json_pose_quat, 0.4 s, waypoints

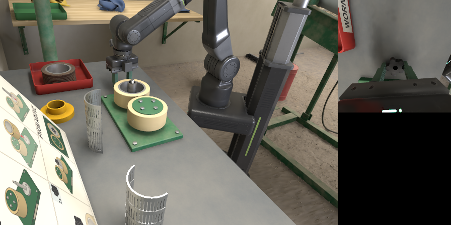R 447 210 15, 0 0 -100, -69 -72 0, 47. Camera 205 1061 494, 4 -83 -56, -99 -13 11
{"arm": {"position": [0.447, 0.210, 0.015], "rotation": [0.001, 0.927, -0.374, -0.001], "gripper": 0.047}}

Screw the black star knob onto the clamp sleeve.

{"arm": {"position": [0.447, 0.210, 0.019], "rotation": [0.001, 0.928, -0.373, -0.002], "gripper": 0.037}}
